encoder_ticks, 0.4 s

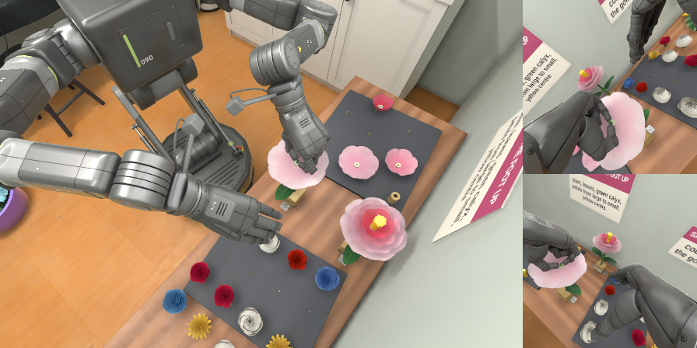R joints -61 145 75 76 116 -51 19, 624 -102 224, -14 31 -94, 91 41 0, 96, tips 15 -12 123, 21 106 124, 4 106 125, -13 107 122, -28 104 102. L joints 92 21 -64 89 50 -92 53, 606 51 189, 3 0 -100, -100 9 -3, 2, tips 18 -34 106, 18 -57 108, 6 -45 66, -10 -41 59, -22 -40 53. Torso joints 198. Base. Camera 806 -193 747, -38 26 -89, 64 77 -5
1357,3700,2903,2912,3363,1466,2261,96,15,-12,123,21,106,124,4,106,125,-13,107,122,-28,104,102,3092,2284,1318,3065,2618,1006,2652,2,18,-34,106,18,-57,108,6,-45,66,-10,-41,59,-22,-40,53,198,0,0,2048

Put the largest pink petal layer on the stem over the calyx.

1357,3700,2903,2912,3363,1466,2261,96,15,-12,123,21,106,124,4,106,125,-13,107,122,-28,104,102,3078,2287,1313,3069,2608,1016,2655,0,18,-37,105,19,-54,107,6,-45,66,-10,-41,60,-21,-40,54,198,0,0,2048
